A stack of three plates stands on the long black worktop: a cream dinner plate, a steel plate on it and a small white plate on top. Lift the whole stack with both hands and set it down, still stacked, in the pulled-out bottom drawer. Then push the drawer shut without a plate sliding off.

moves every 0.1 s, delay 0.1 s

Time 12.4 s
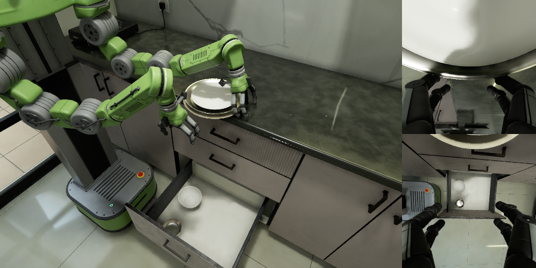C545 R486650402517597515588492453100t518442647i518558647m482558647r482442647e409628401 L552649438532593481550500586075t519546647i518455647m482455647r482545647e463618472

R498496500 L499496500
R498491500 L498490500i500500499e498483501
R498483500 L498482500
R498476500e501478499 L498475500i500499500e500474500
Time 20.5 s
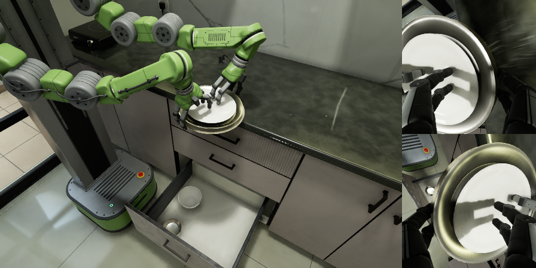C545 R499637414519593531572465560105t519432645i518553647m482553647r482433645e413603403 L526638440467594494571529565080t518556647i518461648m482459647r482556647e473581469

R498490452500491500500t500521503i500486500m500486500r500527503 L484493452500491499500t500498501i500490500m500491500r500497501e496501478
R497490453500492500500t500515502i500494500m500494500r500518502 L484492452499492499500t500496501i500492500m500493500r500496501e496499477
R497490454499492499500t500508501i500503500m500503500r500510502e508474475 L485492451499493499500t500494501i500494499m500494499e498496477
R497490456499494499500t500505501i500509500m500509500r500504501 L486492452499494500500t500493501m500495499r500492501
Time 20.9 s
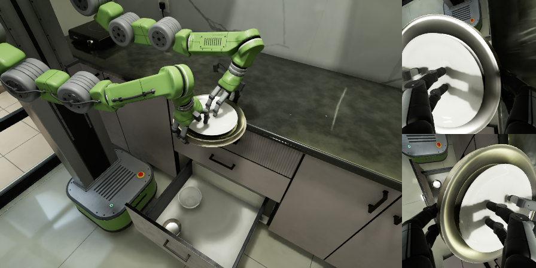C545 R498636393515593533564466568082t519442647i518540648m482540648r482445647e415597393 L522637422467594491563529573101t518565646i518448648m482449648r482566645e471582461

R497491460500495499500t500503501i500510500m500510500r500502501 L487492455499496500500i500497499
R497493466t500504501i500509500m500509500r500502501 L489493461499497499500r500492502
R497493473499498500500t500505501r500502501 L491493467t500493502i500498500m500498500
R497494482t500505500i500505499m500505499r500503500 L492494476
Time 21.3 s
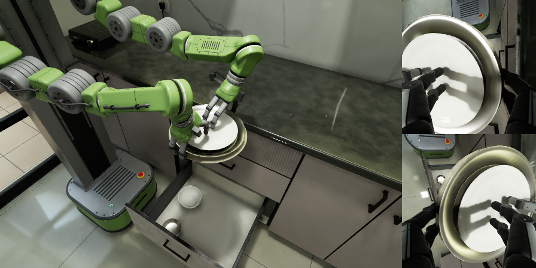C545 R497634378513593534560465572096t519438646i518550648m482550648r482440647e417589383 L519636408468594489559529576104t518565645i518445647m482446647r482566645e471579453

R497494489t500505501 L493493483t500491502i500503501m500503501r500487503
R498494496i500503499m500503499r500505500 L495494491t500487502i500510501m500510501r500481503
Rt500505501r500505501 L495494496t500482502i500517501m500517501r500474503
Lt500480501i500520499m500520499r500471501
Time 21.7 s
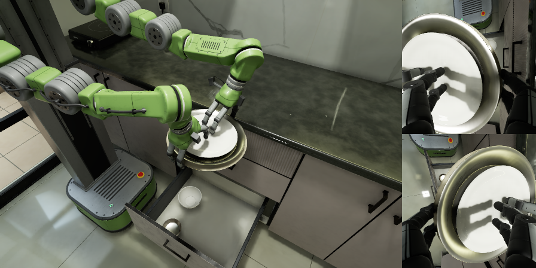C545 R496634371512593534560466573104t519435645i518555647m482555647r482436645e417587380 L519636401468594489558529576096t518561647i518449648m482450648r482562646e472575449

Ri500501500m500501500 Lt500486501i500510500m500510500r500480502
Rt499509502i500498500m500498500r500511502 Lt500495500i500496500m500498500r500491501
R500497505t499513503i500494501m500494501r500517503 L493498498t500499500i500488500m500493500r500496500
R500500505t499517503i500489501m500489501r500523503e504502500 L493501498t500499500i500487500m500490500r500498500e499502497
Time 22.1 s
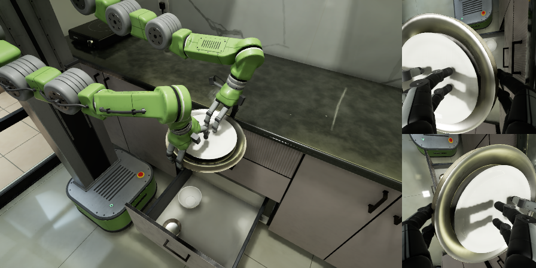C545 R496634371512593534560466572106t519433645i518555647m482555647r482433645e417587380 L519636401468594488558529576081t518556647i518460648m482458648r482556647e472575449

R500505505t500518503i500487501m500487501r500525503e503507500 L493505498t500498501i500490500m500491500r500498501e499507497
R500508505t500514501i500492500m500492500r500518502e503510500 L493509498t500496501i500493500m500493500r500497501e500511497
R500512505t500508501i500501500m500501500r500511502e503513500 L493513497t500495501i500495499e500514497
R500516505t500505501i500506500m500506500r500506501e503516500 L493516497i500496499m500497499r500493501e500516497
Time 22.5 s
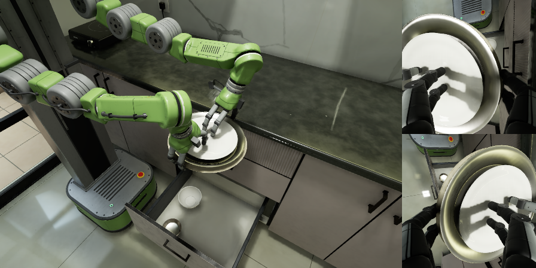C545 R496638371513593533560466573085t518442647i518543648m482543648r482444647e417590380 L519640401468594489558529576101t518565646i518448648m482448648r482565645e472578449

R499520505t500503501i500508500m500508500r500503501e503519500 L493519497t500493501m500497499e500518497
R499521505t500504501i500507500m500507500r500503501e503520500 L494521498i500498500e500519497
R499520504t500504501i500506500m500506500r500503501e503520500 L494520498t500494501r500492502e500520498
R500518504e503520500 L494519499t500492501i500501500m500502500r500490502e500520498
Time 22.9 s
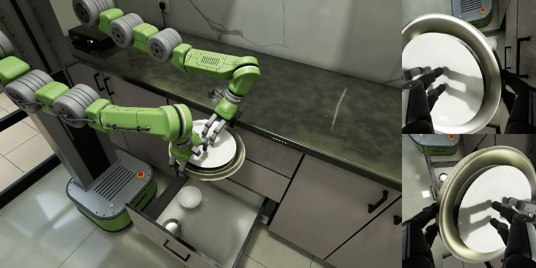C545 R496649371512593534560466572097t519438646i518551648m482551648r482439647e417599380 L519650401468594489558529576104t518565645i518444647m482445647r482566645e472587449

R500516503i500503499m500503499r500505500e503518500 L495516498t500490502i500506501m500506501r500486503e500518498
R499516504e503518500 L494517499t500487502i500511501m500511501r500480503e500519498
R499515504t500505501r500505501e503517500 L495515499t500485502i500512501m500512501r500478503e500517498
R500516504i500501500m500501500e503517500 L494516499t500488501i500508500m500507500r500482502e500517498
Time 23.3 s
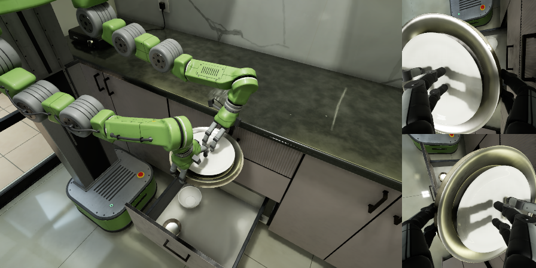C545 R496658371512593534560466572103t519436646i518555647m482555647r482436646e417608380 L519660401468594488558529576094t518561646i518451648m482452648r482562646e472596449

R500516504i500501500m500501500e503517500 L494515498t500491501i500501500m500501500r500487502e500516497
R500514504t500507501e503515500 L493514498e499517497
R500511504t500511501i500495500m500495500r500514502e503513500 L494511498t500494501i500496500m500497500r500491501e500515497
R500512504t500514502i500491501m500491501r500520503e503514500 L494512498t500495501i500496500m500496500r500492501e500515497
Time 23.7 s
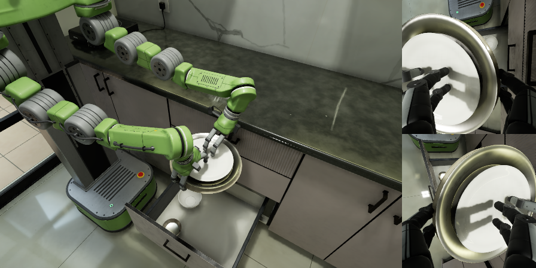C545 R496666371512593534560466572105t519434645i518555647m482555647r482434645e417617380 L519667401468594489558529576088t518559647i518455648m482455648r482559647e472604449

R499514504t500519503i500484501m500484501r500526503e503516500 L494514498i500496500m500496500r500493501e500515497
R499514505t500517502e503516500 L494514498t500495501i500496500m500496500r500494501e500516497
R500515505t500513502i500494500m500494500r500517502e503516501 L494514497t500494501i500496499m500496500e500516497
R501515506t500508501i500501500m500501500r500511501e503517501 L494515497t500493501i500496499r500492501e499517497
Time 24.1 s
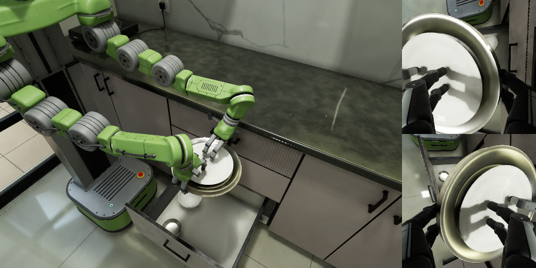C545 R496673371512593533560466573082t519443647i518541648m482541648r482444647e417624380 L519675401468594489558529576097t518563646i518450648m482451648r482564646e472612449

R500516505t500506501i500505500m500505500r500508501e503517501 L493516497t500493501m500497499e499518497
R500515505t500506501i500506500m500506500r500507501e503516501 L493516497i500497500m500497500r500491502e499518497
R500514505t500506501i500506500m500506500r500505501e503515500 L493514497r500491502e499517497
R500514505t500505501i500505500m500505500r500505501e503515500 L494514497t500493501i500498500m500498500e500515497
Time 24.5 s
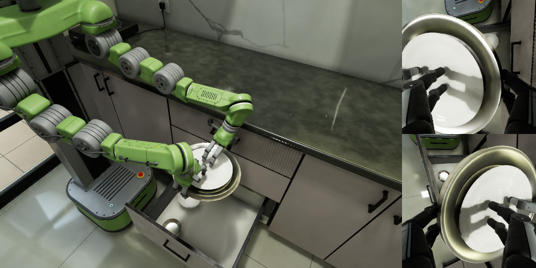C545 R496682371512593533560466573089t519440647i518545648m482545648r482443647e417632380 L519683401468594489558529576102t518565646i518446647m482447647r482566645e472620449

R500514505i500505500m500505500r500505501e503516500 L494514498r500491502e500516497
R500514504t499505500r500505500e503516500 L494514498t500492502i500501500m500501500r500489502e500516498
R501513504i500504499m500504499r500505500e503515500 L495513498t500490502i500504500m500504500r500486503e500516498
R500515504e502517500 L495515498t500488502i500507500m500507500r500484503e500517498
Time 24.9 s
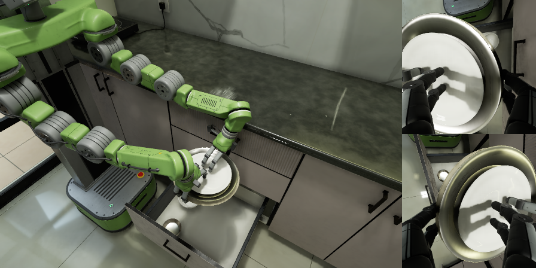C545 R496689371512593534560466573096t519438646i518550648m482550648r482440647e417640380 L519691401468594488558529576102t518564646i518446647m482447647r482566645e472628449

R500516504t500506501i500503499m500503499r500505501e502517500 L495516498t500488501i500508500m500508500r500482502e500517498
R500516504e502518500 L495516498i500505500m500505500r500485502e500518498
R500517504t500506502i500502500m500502500e502519500 L495517498t500492501i500501500m500501500r500488502e500519498
R500517504i500502500m500502500r500507501e502519500 L494517498t500495501i500496500m500496500r500492501e499520498
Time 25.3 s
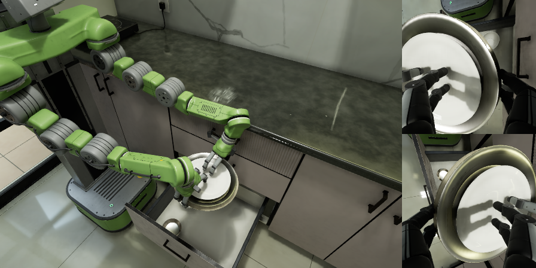C545 R496698371513593534560466572102t518436645i518553647m482553647r482436646e417648380 L519700401468594489558529576091t518560646i518453647m482454647r482561646e472636449

R500516504r500507501e502517500 L494515498i500495500m500495500r500493501e499518498
R500512504t500507501e502515500 L495512498t500495501i500495500m500495500r500494501e499515498
R500513504t500508501i500499500m500499500r500509502e502515500 L495513498m500496500e500515498
R500513504t500511502i500495501m500495501r500513503e502515500 L495513498t500495501i500497500m500497500r500494502e500516498
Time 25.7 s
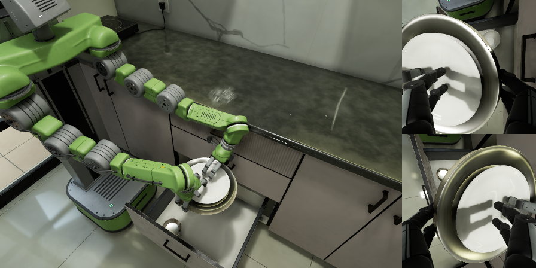C545 R496706371513593534560466572103t518435646i518555647m482555647r482436645e417657380 L519708401468594488558529576097t518562646i518448647m482449647r482562646e472644449

R500514503t500512502i500492501m500492501r500516503e502516500 L495514498i500497500m500497500e500516498
R500514503t500512502e502516500 L495513498t500495501r500494502e500516498
R500513504t500510501i500496500m500496500r500513502e502515500 L495513498t500495501i500497499m500498499r500493501e500515498
R500510504t500506501i500501500m500501500r500509501e502513501 L495510498i500499499e500514498
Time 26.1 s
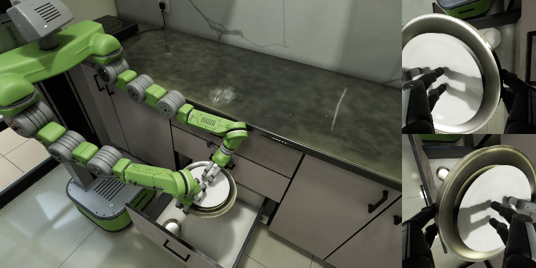C545 R496713371512593534560466572092t519439646i518548648m482548648r482440647e417664380 L519715401468594489558529576102t518564646i518446647m482446648r482566646e472652449

R500507504t500504501i500504500m500504500r500506501e503511500 L495507498t500491501i500503500m500503500r500488502e500513497
R500503504i500506500m500506500r500505501e503508500 L495503498t500488502i500507501m500507501r500483503e500510497
Rt500504500i500505499m500505499r500504500e503502500 Le500503498
Rt500505501i500504499m500504499r500505501e503498500 Lt500490501i500504500m500504500r500486502e500499497
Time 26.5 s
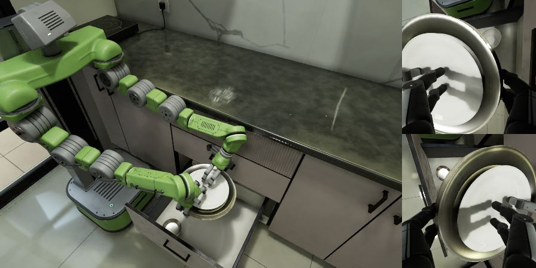C545 R496718371512593534560466573097t519438646i518551648m482551648r482439646e417670380 L519719401468594489558529576100t518563646i518447647m482448647r482565646e472658449

Rt500505501i500503499m500503499r500506501 Lt500493501i500499500m500499500r500490502
Rr500506501 Lt500495501i500496500m500496500r500492501
Ri500502500m500502500 Lt500496501i500495500m500495500r500494501
Lt500496501i500496500m500495500r500494501
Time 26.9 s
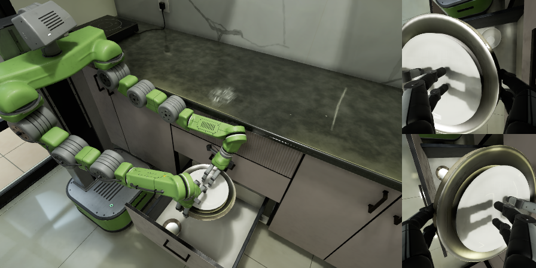C545 R496717371512593534560466572104t519435645i518555647m482555647r482435645e417670380 L518719401468594488558529576097t518562646i518448648m482449648r482563646e472659449

R500497503t500509502i500497500m500497500r500511502e502498500 L496497498i500497499m500496499r499494501e501499497
R500501503t500513502i500491501m500491501r500517503e502502500 L496500498t500496500i500497499r499494501e501502497
R500505503t500517502i500485501m500485501r500523503e502506500 L496504498r500494501e500506498
R500509504r500520502e502510500 L496508498m500499500e499510498
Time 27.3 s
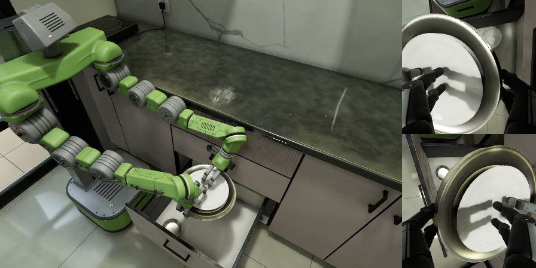C545 R496719371513593534560466573096t519438646i518551647m482551647r482438646e417671380 L518721401468594489558529576103t518564646i518445647m482445647r482565645e472659449

R500512504t500509501i500497500m500497500r500513501e502513501 L495512498e500514497
R500516505t500503501i500505500m500505500r500506501e502517501 L495516498t500491502i500503501m500503501r500487503e499516498
R500518504t500502501i500508500m500508500r500503501e502517501 L495518497t500488502i500508501m500508500r500483503e499516498
R500518504i500507500m500507500r500503501e502517501 L495518497t500486502i500510501m500510500r500479503e499516498
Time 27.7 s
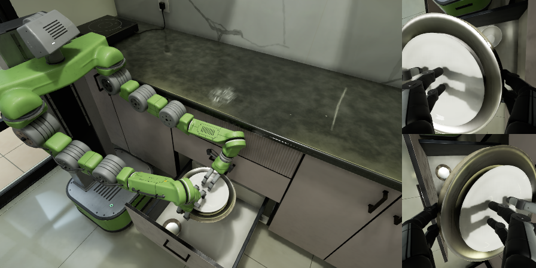C545 R496726371513593533560466573089t519441647i518546648m482546648r482443647e417677380 L519728401468594489558529576104t518565645i518445647m482446647r482567645e472665449

R500516504t500504500i500506499m500506499r500504500e502517500 L495515497t500484502i500513500m500513500r500476503e499516498
R501512504r500505501e502516501 L495512497t500487502i500507501m500507501r500481503e499515498
R501512505t500506501i500503499m500503499r500506501e502515501 L495512497t500490501i500502500m500502500r500485502e499515498
R501513505i500502500m500502500e502515501 L495514497t500493501i500497500m500497500r500490501e499516498
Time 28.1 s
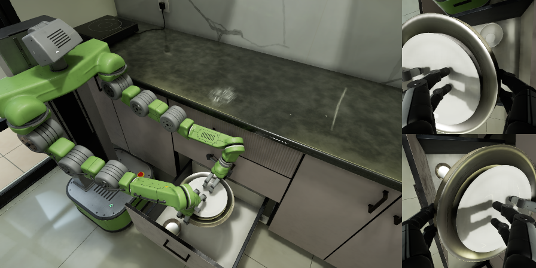C545 R496734371512593533560466572101t519435645i518553647m482553647r482436646e417685380 L519736401468594488558529576085t518558647i518457648m482457648r482559646e472673449

R501514505i500502500m500502500r500508502e502516501 L495515497t500495501i500495500m500496500r499491501e499517498
R501514504e502516501 L495514497i500494500m500495500r499493501e499517498
R500514504t499507502r500508502e502516501 L495513497t500495501i500495500m500495500r499493501e499516498
R500512504t499510502i500497500m500497500r500512502e502515501 L495512497i500496500m500495500r499494502e499515498
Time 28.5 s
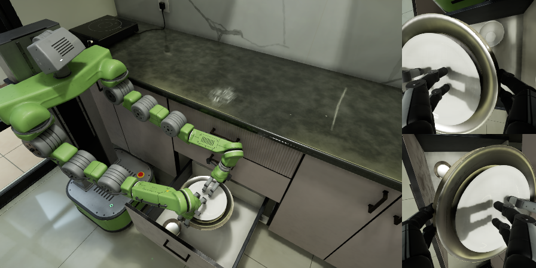C545 R496742371513593534560466572104t519434645i518554647m482554647r482434645e417693380 L518744401468594488558529576092t518560646i518452648m482453648r482560646e472680449

R500513504t500512502i500494500m500494500r500517502e502515501 L496512498t501495500i500496499r499494501e500514498
R501512504t500513502i500493501m500493501r500518503e502514500 L496512498e500515498
R501514504t500513502i500492501m500492501r500519503e502516500 L496514498t500495501m500498500e500516498
R501513503t500510501i500496500m500496500r500514502e502515500 L496513497i500498500r499492502e499516498
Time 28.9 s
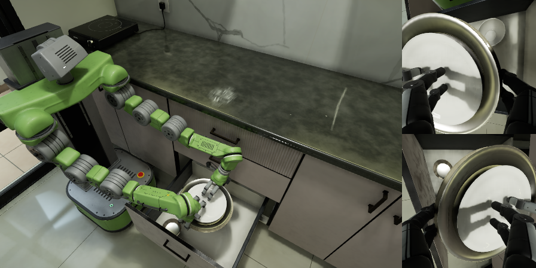C545 R496748371512593534560466572095t519438646i518550647m482550647r482438646e417700380 L518750401468594489558529576099t519562646i518448647m482449648r482564646e472687449

R500514504t500508501i500499500m500499500r500511502e502516501 L495514497m500498500r499492502e500517497
R501513504t500506501i500503500m500503500r500508501e502515501 L495512497t500493501i500498500m500498499e500517497
R501514504t500505501i500504500m500504500r500507501e502517501 L495514497e499517498
R501514504t500505501i500505500m500505500r500506501e502516501 L496513497e499515498
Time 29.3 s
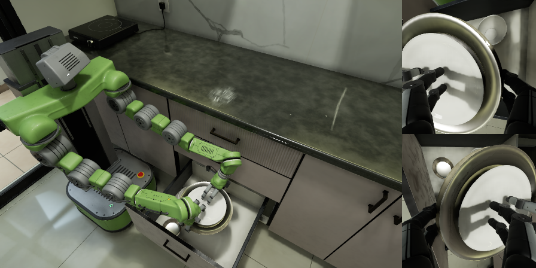C545 R496756371512593533560466572091t519440646i518547648m482547648r482441647e417707380 L518758401468594489558529576102t518564646i518446647m482447648r482567645e472695449

R500511504e502514501 L496511497e499514498
R500512504r500506501e502514501 L496511497t500492501i500502500m500502500r500488502e500514498
R501512504t500505501i500502499m500502499r500506501e502515501 L496512498t500491502i500503500m500503501r500487502e500515498
R501513504i500502499m500502499r500506501e502515501 L496513498e499515498
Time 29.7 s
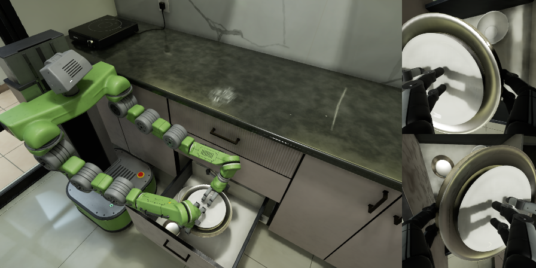C545 R496764371512593534560466572097t519438646i518551648m482551648r482439646e417714380 L518766401468594488558529576102t518564645i518446647m482447647r482566645e472702449

R501511503i500502499m500502499r500506501e502514501 L496512498e500515497
R500511503t500505501i500502500m500502500e502514501 L496511497e499514498
R500511503e502514501 L496511497e500514498
R501511503i500502500m500502500r500507501e502513501 L496511497t500494501i500499500m500499500r500490502e500514498
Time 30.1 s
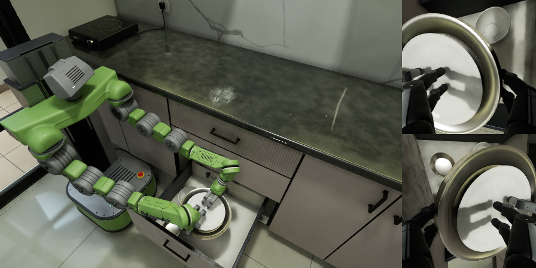C545 R496771371512593534560466572101t519437646i518553647m482553647r482437646e417721380 L518772401468594488558529576098t518562646i518448647m482449648r482564645e472709449

R501511503r500507501e502513501 L496511498m500498500r500491502e500515497
R501511503r500506501e502513501 L497511498i500498500r500492502e500514498
R501512504i500501500m500501500e502515501 L497512498t500495501i500498500m500498500e500515498
R501513503r500507502e502516501 L497513498i500498500e500515498
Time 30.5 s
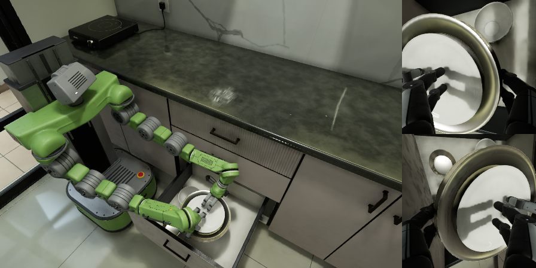C545 R496776371513593534560466572102t519436646i518554647m482555647r482436646e417728380 L518778401468594488558529576099t518563646i518447647m482448648r482564646e472716449

R500513503t500507501i500498500m500498500r500509502e502516501 L497513498i500498500m500498500r500492502e499516498
R500513503t500509501i500495500m500495500r500513502e501515501 L497513497i500499500e499516498
R501513503t500511502i500492501m500492501r500517503e502516501 L497514497t500493501i500502500m500501500r500489502e499517498
R501515503r500515502e502517500 L497515498t500490501i500506500m500506500r500486502e499518498
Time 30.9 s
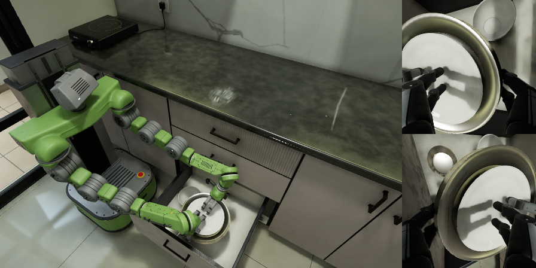C545 R496784372513593534560466572098t519438646i518552647m482552647r482437646e417735380 L518786401468594488558529576102t518563646i518445647m482446648r482566646e472723449

R501515503t500508501i500498500m500498500r500511501e502517501 L496515498t500486502i500511501m500511500r500479503e500518498
R501512504t500506501i500502500m500502500r500509501e502515501 L496512497i500510501m500510500e499515498
R501510504t499505501i500504500m500504500r500508502e502514501 L496510496t500489501i500505500m500505500r500483502e499514498
R501511504i500504500m500504500r500508502e502514501 L496511496t500492501i500499500m500499500r500487502e499515498
